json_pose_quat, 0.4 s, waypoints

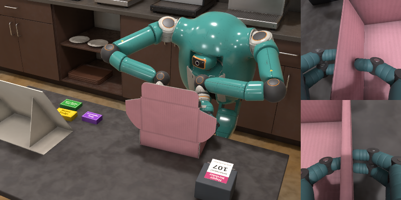R 537 -108 23, 71 8 -70, 11 -99 0, 4, tips 0 -13 129, 12 8 130, -12 8 130. L 513 132 46, 66 31 -68, 12 -94 -31, 16, tips 0 13 124, 12 -22 129, -12 -18 128. Base. Camera 1756 504 910, -79 -39 -48, -45 89 1
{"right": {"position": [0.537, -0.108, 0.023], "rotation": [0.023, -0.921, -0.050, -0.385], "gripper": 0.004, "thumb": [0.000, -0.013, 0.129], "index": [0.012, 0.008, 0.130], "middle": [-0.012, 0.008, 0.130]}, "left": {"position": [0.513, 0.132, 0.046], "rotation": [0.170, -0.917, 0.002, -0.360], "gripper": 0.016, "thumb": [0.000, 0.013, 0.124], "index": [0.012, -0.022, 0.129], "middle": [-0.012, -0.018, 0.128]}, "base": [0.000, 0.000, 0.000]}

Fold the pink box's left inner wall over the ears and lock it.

{"right": {"position": [0.536, -0.106, 0.021], "rotation": [0.023, -0.921, -0.052, -0.385], "gripper": 0.000, "thumb": [0.000, -0.002, 0.123], "index": [0.012, -0.004, 0.123], "middle": [-0.012, -0.004, 0.123]}, "left": {"position": [0.512, 0.134, 0.039], "rotation": [0.036, -0.923, -0.046, -0.380], "gripper": 0.000, "thumb": [0.000, 0.007, 0.123], "index": [0.012, -0.008, 0.125], "middle": [-0.012, -0.009, 0.125]}, "base": [0.000, 0.000, 0.001]}
